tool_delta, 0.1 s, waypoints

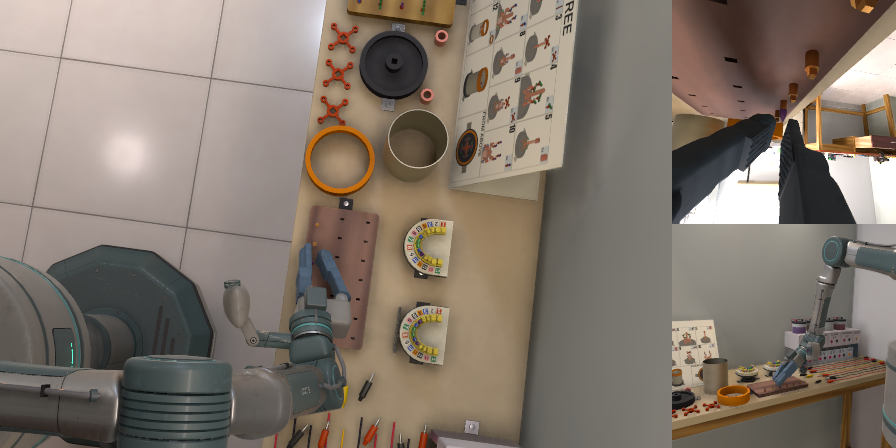R -27 1254 112, -3 57 82, -98 -18 9, 11. Base. Camera 1301, 1 99 13, 100 -1 0

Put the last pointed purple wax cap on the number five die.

R508496506 B500499500
